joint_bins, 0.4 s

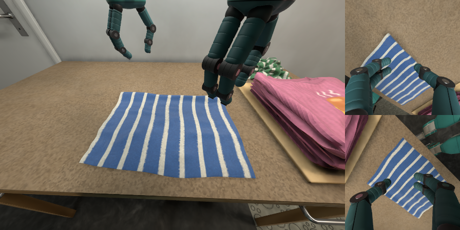R joints 107 32 -91 102 100 -73 -68, 377 23 960, 2 -1 -100, -92 40 -2, 48, tips 0 -33 146, 12 32 146, -12 32 147. L joints 102 72 -102 100 -76 70 19, 469 287 964, 2 0 -100, 91 -41 2, 48, tips 0 33 146, 12 -32 146, -12 -32 147. Torso joints 489. Base. Head 26 43. Camera 183 36 1051, 66 32 -68, 44 -90 0

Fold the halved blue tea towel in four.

136 90 132 116 128 131 192 98 128 128 128 128 128 128 128 128 128 122 138 129 131 125 128 85 98 128 128 128 128 128 128 128 128 128 128 128 128 128 128 128
